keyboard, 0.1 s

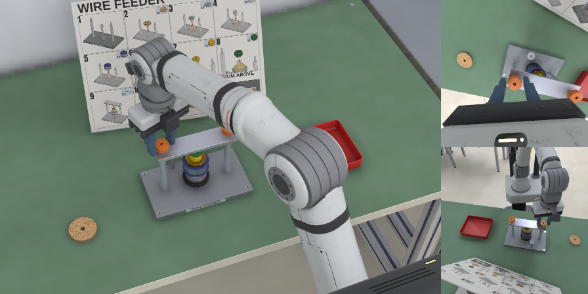R -97 1085 929, 0 100 0, 76 0 65, 37. Camera 2099, 1 76 65, 100 -2 0

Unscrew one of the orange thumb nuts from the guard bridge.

> e13
